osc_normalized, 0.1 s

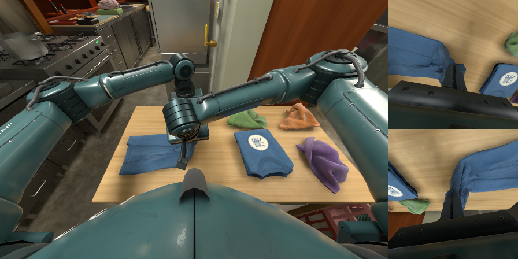R 380 9 940, 42 -9 -90, -8 99 -13, 3. L 484 19 938, 0 -8 -100, 9 -99 8, 3. Base. Head 0 49. Camera 107 0 1306, 66 0 -75, 0 -100 0

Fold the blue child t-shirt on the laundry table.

[0.000, 0.000, 0.000, 0.000, 0.000, 0.000, 0.97, 0.000, 0.000, 0.000, 0.000, 0.000, 0.000, 0.97, 0.000, 0.034, 0.000, 0.000, 0.000]
